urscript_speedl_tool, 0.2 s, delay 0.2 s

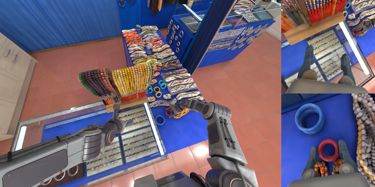R 242 795 217, -56 81 -17, -29 0 96, 52. L -90 512 106, 23 84 49, 91 0 -42, 72. Base. Head -15 63. Camera 819, 0 89 45, 100 0 0

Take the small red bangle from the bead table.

speedl(in_tool([0.041, 0.000, -0.088, 0.00, 0.00, 0.00]), a=5) # right
rq_move(103) # right
speedl(in_tool([0.000, 0.000, 0.000, 0.00, 0.00, 0.00]), a=5) # left
rq_move(0) # left
set_base([0.000, 0.000, 0.00])
set_head([0.00, 0.00])
